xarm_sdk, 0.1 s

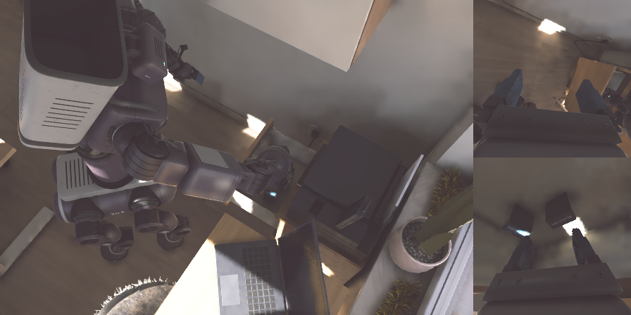R 686 -133 100, 11 -27 -96, 91 41 -1, 65. L 395 357 248, 51 -7 -86, 68 -58 45, 94. Camera 356 -801 1825, 8 43 -90, 98 -21 -1
right.set_servo_cartesian([686.2, -133.0, 100.4, -179.7, 16.8, 114.3])
right.set_gripper_position(587)
left.set_servo_cartesian([394.7, 357.5, 247.5, 152.4, -14.1, 57.0])
left.set_gripper_position(850)

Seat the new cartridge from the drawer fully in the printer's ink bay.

right.set_servo_cartesian([677.4, -136.9, 105.4, -179.6, 17.2, 104.3])
left.set_servo_cartesian([394.6, 357.6, 247.4, 152.4, -14.1, 57.0])
